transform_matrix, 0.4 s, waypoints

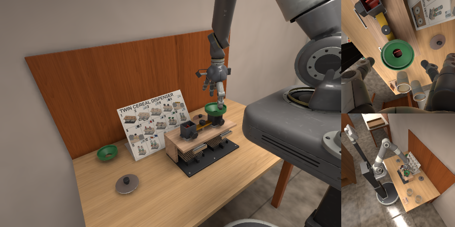R 492 -91 296, 2 -1 -100, 88 -48 2, 126, tips 0 -76 175, 30 122 160, 0 74 178, -30 121 160. Base. Camera -93 524 678, 76 -44 -48, -54 -84 -8
matrix: 0.482 0.876 0.017 0.492 0.876 -0.482 -0.011 -0.091 -0.001 0.020 -1.000 0.296; gripper: 0.126; thumb: 0.000 -0.076 0.175; index: 0.030 0.122 0.160; middle: 0.000 0.074 0.178; ring: -0.030 0.121 0.160
base: 0.000 0.000 0.000

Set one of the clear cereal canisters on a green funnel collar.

gripper: 0.127; thumb: 0.000 -0.076 0.176; index: 0.030 0.125 0.156; middle: 0.000 0.075 0.178; ring: -0.030 0.125 0.157
base: 0.019 0.000 0.000
